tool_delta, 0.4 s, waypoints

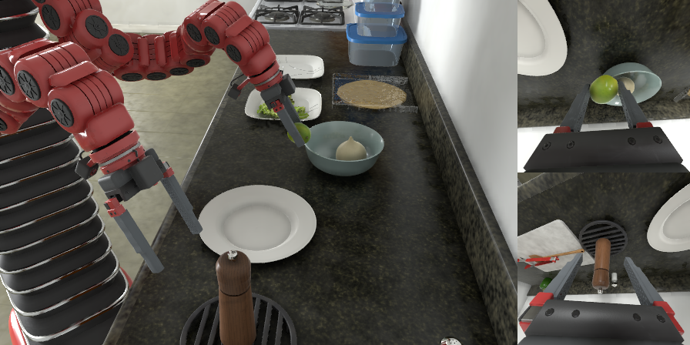R -129 453 478, 43 87 -25, 51 0 86, 80. L 83 497 872, 48 87 -6, 12 1 99, 50. Camera 619, -1 57 82, 100 2 0

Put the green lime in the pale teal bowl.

R500500500500500500501 L470551525487504477495
